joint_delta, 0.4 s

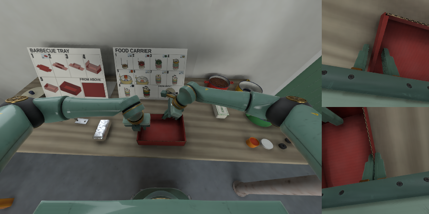R joints 80 29 -90 93 -112 63 -46, 500 -18 36, 1 50 -87, 100 -2 -1, 1. L joints 81 32 -95 114 -151 99 54, 435 103 30, 14 0 -99, -1 -100 0, 29. Torso joints 261. Base. Head 0 52. Camera 174 0 529, 62 0 -78, 0 -100 0

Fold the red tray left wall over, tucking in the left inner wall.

R499501500502498499503527 L501497499498500501498500 B500500500
